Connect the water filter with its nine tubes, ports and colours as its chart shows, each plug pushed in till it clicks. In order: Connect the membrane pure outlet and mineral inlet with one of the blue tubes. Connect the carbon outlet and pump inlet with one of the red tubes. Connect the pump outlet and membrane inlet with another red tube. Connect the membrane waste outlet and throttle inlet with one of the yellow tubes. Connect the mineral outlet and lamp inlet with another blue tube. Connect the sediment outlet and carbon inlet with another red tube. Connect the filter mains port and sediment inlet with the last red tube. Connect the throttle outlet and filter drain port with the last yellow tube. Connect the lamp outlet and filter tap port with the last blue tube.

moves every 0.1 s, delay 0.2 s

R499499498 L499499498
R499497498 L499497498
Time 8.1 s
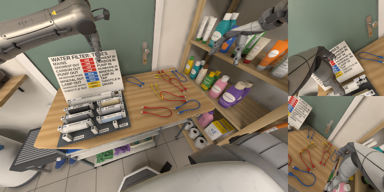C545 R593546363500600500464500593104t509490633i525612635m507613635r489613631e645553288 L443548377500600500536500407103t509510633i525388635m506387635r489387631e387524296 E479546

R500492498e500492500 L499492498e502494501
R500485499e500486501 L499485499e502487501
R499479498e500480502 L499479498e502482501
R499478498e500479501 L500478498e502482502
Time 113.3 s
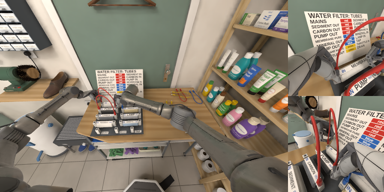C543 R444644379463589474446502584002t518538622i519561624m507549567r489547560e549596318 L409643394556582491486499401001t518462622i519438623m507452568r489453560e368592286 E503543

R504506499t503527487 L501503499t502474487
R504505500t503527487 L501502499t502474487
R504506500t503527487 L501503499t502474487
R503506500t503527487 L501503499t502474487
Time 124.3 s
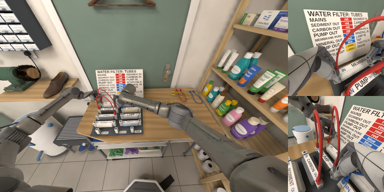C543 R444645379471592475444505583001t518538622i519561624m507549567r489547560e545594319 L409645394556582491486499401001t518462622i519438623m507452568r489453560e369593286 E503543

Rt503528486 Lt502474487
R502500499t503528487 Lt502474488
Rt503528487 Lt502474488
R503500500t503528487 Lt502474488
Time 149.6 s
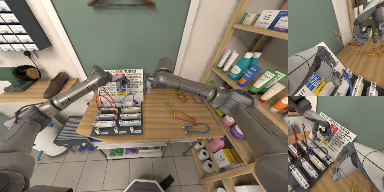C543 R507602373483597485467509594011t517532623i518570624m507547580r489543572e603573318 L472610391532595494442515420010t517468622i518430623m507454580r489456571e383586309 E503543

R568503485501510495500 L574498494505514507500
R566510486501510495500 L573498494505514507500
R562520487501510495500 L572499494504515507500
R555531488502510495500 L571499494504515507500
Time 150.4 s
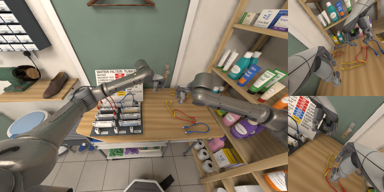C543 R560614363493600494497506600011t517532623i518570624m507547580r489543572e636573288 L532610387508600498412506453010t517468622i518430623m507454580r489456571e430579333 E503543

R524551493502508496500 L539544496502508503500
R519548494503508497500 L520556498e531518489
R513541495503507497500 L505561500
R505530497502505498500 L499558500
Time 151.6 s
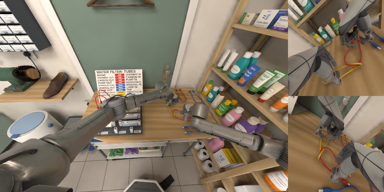C543 R577651360499600500518500598011t517532623i518570624m507547580r489543572e636592272 L558650385500600500405500469010t517468622i518430623m507454580r489456571e463589327 E503543

hold
L498498498
L496499498
R499499500 L496499498
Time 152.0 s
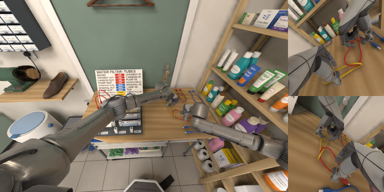C543 R577651360499600500518500598011t517532623i518570624m507547580r489543572e636592272 L558650385499600500405499469010t517468622i518430623m507454580r489456571e464589327 E503543

hold
hold
hold
R502506495500503499500 L496507498
R505514492500506499500e499507495 L493515497500499500500
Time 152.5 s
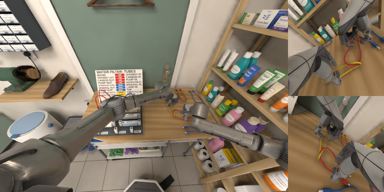C543 R577651360499600500518500598011t517532623i518570624m507547580r489543572e636592272 L557650385499600500405499469010t517468622i518430623m507454580r489456571e463589327 E503543

R507522492500506499500 L493524498
R507526496501505499500 L497527499501499499500
R504525501501504500500 L502525499501499499500
R502520504 L505520500
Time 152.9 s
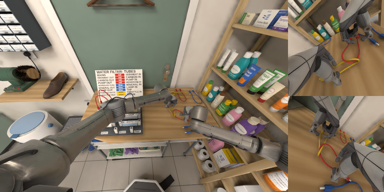C543 R579656358500600500524500597011t517532623i518570624m507547580r489543572e636595271 L556656385499600499405499469010t517468622i518430623m507454580r489456571e463592326 E503543

R501513505500500500500 L504513501
R500508503 L502507500
R500503501 L500502499
hold
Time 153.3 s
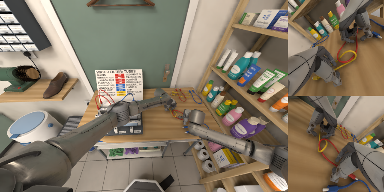C543 R580666360500600500527500596011t517532623i518570624m507547580r489543572e633600270 L557666386500600500405500468010t517468622i518430623m507454580r489456571e469594323 E503543

R499500499
Li500500501
Rt500502500i500499501 Lt500498500i500501501
R499499499t501505500i500496501 Lt501495500i501504500
Rt501505500 Li501505500
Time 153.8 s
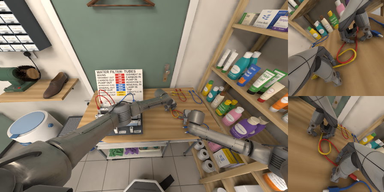C543 R581666360500600500527500596010t517532622i518569623m507547580r489543572e633600270 L558667386500600500405500468010t517468622i518431623m507454580r489456571e470594322 E503543

Rt501506500i501495500 Lt501495500i501505500
Rt501505500i501494500 Lt501495500i500504500
Rt501505500 Lt501495500i500505500
Rt501505500i500495500 Lt501495500
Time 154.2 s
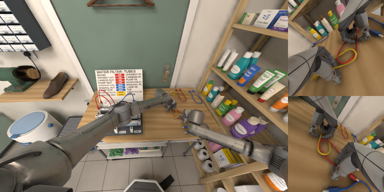C543 R581666360500600500527500596002t518538623i519564624m507547580r489543572e633600270 L558667386500600500405500468002t518462622i519435624m507454580r489456571e470594322 E503543

Rt501505500i500495500 Lt501495500i500504500
Rt501505500i501495500 Lt501495500i501505500
Rt501506499i501494499 Lt501494500
Rt501507499i501494499 Lt501494497i501506497
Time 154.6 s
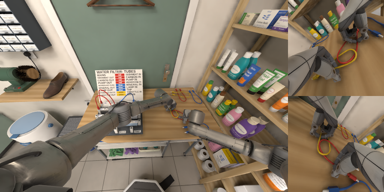C543 R581666360500600500527500596000t518543623i519560624m507547580r489543572e633600270 L558666386500600500405500468000t518458623i519438624m507454580r489456571e470594322 E503543

R499500499t501508496i501492496r500500499 L499501498t502482492i503517491m500500497r500500497
Rt502519491i503482490m500500497r500500497 Lt503473485i505526483
Rt504529484i506474482r500500497 Lt504470484i506527482m500500496r500500497
Rt504531482i506472480m500500496r500500497 L498499498t504470484m500500497r500500497
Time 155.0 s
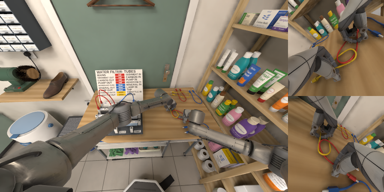C543 R581666360500600500527500596000t518544624i519559625m507547580r489543571e633600270 L558667386500600500405500468000t518457623i519439624m507453578r489456570e470594322 E503543

Rt504530482m500500497r500500497 L498499498t504471484m500500497r500500497
Rt504530482m500500497r500500497 Lt504471484m500500497r500500497
Rt504530482m500500497r500500497 Lt504471484m500500497r500499497
Rt504530482m500500497r500501497 Lt504471484m500500497r500499497
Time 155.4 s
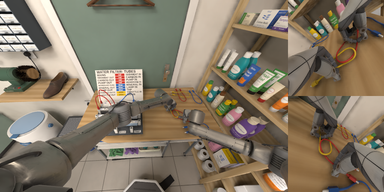C543 R581666360500600500527500596000t518544624i520558625m507547575r489543567e633600270 L558667386500600500405500468000t519456622i519440623m507453574r489456566e470594322 E503543

Rt504530482m500500497r500501497 L499497498t504471484m500500497r500499497
Rt504530482m500500497r500501497 L498491498t504471484m500500497
Rt504530482m500500497 L498483499500499500500t504471484m500499498r500499498
Rt504530482m500501497r500501498 L499470500499498499500t504471484m500499498
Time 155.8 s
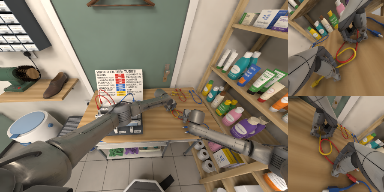C543 R581666360500600500527500596000t518544624i520558625m507548571r489544563e633600270 L558666386500600500405500468000t519456622i519440623m507453570r489455562e470594322 E503543

Rt504530482 L499458501499496499500t504471484m500499499r500498499
Rt504530482r500502499 L498450502499493498500t504471484m500499499
Rt504530482 L499447503498491498500t504471484
Rt504530482 L499447504498491498500t504471484
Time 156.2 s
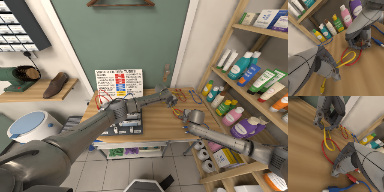C543 R581666360500600500527500596000t518544624i520558625m507548568r489546560e633600270 L558653387501600500407501463000t519456622i519440623m507452568r489453560e465592325 E503543

Rt504530482 L499446504498491498500t504471484
Rt504530482 L499447504497491498500t504471484e496476511
Rt504530482 L499446504497491498500t504471484
Rt504530482 L499447504498492498500t504471484
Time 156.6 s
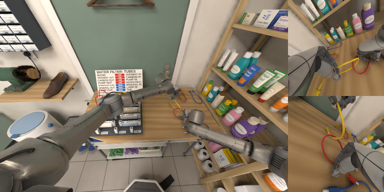C543 R581666360500600500527500596000t518544624i520558625m507549568r489547560e633600270 L558630389505600497413503451000t518456622i519440623m507452568r489453560e459586330 E503543

Rt504530482 L499446504498492498500t504471484
Rt504530482 L499447505497491498500t504471484
Rt504530482 L499447506497491499500t504471484
Rt504530482 L499448507498491499500t504471484
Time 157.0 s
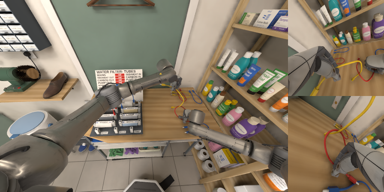C543 R581666360500600500527500596000t518544624i520558625m507549568r489547560e633600270 L558608391508600495420504440000t518456623i519440623m507452568r489453560e458576334 E503543

Rt504530482 L499449507498491499500t504471484
Rt504530482 L499451508497492499500t504471484
Rt504530482 L500451509497492498500t504471484
Rt504530482 L500451511498492498500t504471484e514464501
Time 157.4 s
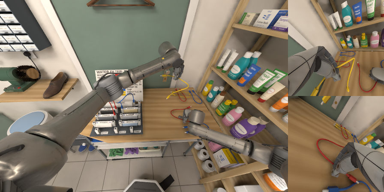C543 R581666360500600500527500596000t518544624i520558625m507549568r489547560e633600270 L558587394511599492429502430000t518456623i519440623m507452568r489453560e461564336 E503543

Rt504530482 L499452511498492499500t504471484e517463499
Rt504530482 L499453511498492499500t504471484e519463497
Rt504530482 L500458510498492499500t504471484e519463495
Rt504531482 L499467508499494499500t504471484e518471495
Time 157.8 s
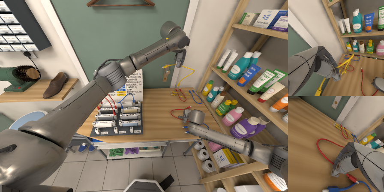C543 R581666360500600500527500596000t518544624i520558625m507549568r489547560e633600270 L559565400515598489438501421000t518456622i519440623m507452568r489453560e468546337 E503543

Rt504531482 L499477505500496499500t504471484
Rt504530482 L499488502500498500500t504471484
Rt504530482 Lt504471484
Rt504530482 Lt504471484
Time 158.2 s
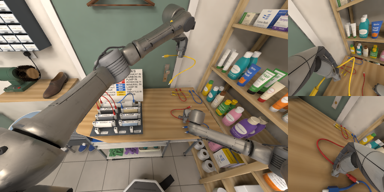C543 R581666360500600500527500596000t518544624i520558625m507549568r489547560e633600270 L559554403517598489444500417000t518456622i519440623m507452568r489453560e471538335 E503543

Rt504530482 Lt504471484
Rt504530482 Lt504471484
Rt504530482 Lt504471484
Rt504530482 L498500498t504471484
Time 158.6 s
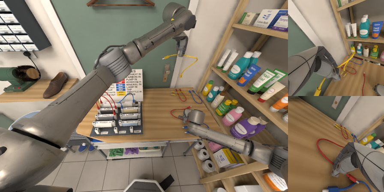C543 R581666360500600500527500596000t518544624i520558625m507549568r489547560e633600270 L559554403516598488444500417000t518456622i519440623m507452568r489453560e472537335 E503543

Rt504530482 Lt504471484
Rt504530482 Lt504471484
Rt504530482 Lt504471484
Rt504530482 Lt504471484
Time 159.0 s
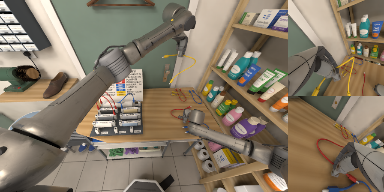C543 R581666360500600500527500596000t518544624i520558625m507549568r489547560e633600270 L559554403516598489444500417000t518456622i519440623m507452568r489453560e472537335 E503543

Rt504530482 Lt504471484
Rt504530482 Lt504471484
Rt504530482 Lt504471484
Rt504530482 Lt504471484
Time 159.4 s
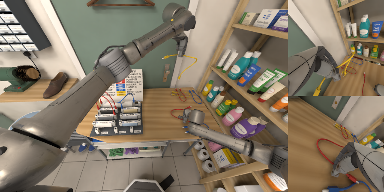C543 R581666360500600500527500596000t518544624i520558625m507549568r489547560e633600270 L559554403516598489444500417000t518456622i519440623m507452568r489453560e472537335 E503543

Rt504530482 Lt504471484
Rt504530482 Lt504471484
Rt504530482 Lt504471484
Rt504530482 Lt504471484
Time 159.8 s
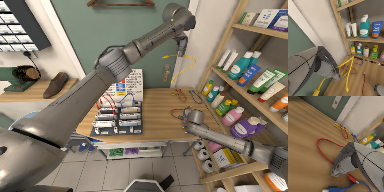C543 R581666360500600500527500596000t518544624i520558625m507549568r489547560e633600270 L559554403516598489444500417000t518456622i519440623m507452568r489453560e472537335 E503543

Rt504530482 Lt504471484
Rt504530482 Lt504471484
Rt504530482 Lt504471484
Rt504530482 Lt504471484
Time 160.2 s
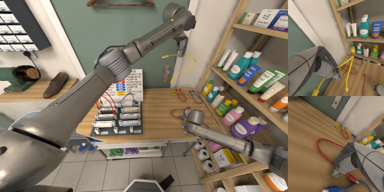C543 R581666360500600500527500596000t518544624i520558625m507549568r489547560e633600270 L559554403516598489444500417000t518456622i519440623m507452568r489453560e472537335 E503543

Rt504530482 Lt504471484
Rt504530482 Lt504471484
Rt504530482 Lt504471484
Rt504530482 Lt504471484
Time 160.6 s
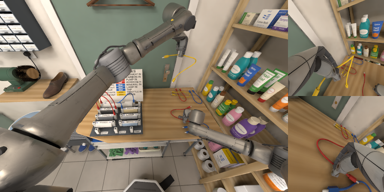C543 R581666360500600500527500596000t518544624i520558625m507549568r489547560e633600270 L559554403516598489444500417000t518456622i519440623m507452568r489453560e472537335 E503543

Rt504530482 Lt504471484
Rt504530482 Lt504471484
Rt504530482 Lt504471484
Rt504530482 Lt504471484
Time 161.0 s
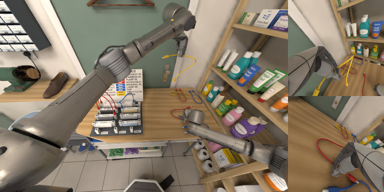C543 R581666360500600500527500596000t518544624i520558625m507549568r489547560e633600270 L559554403516598489444500417000t518456622i519440623m507452568r489453560e472537335 E503543

Rt504530482 Lt504471484
Rt504530482 Lt504471484
Rt504530482 Lt504471484
Rt504530482 Lt504471484
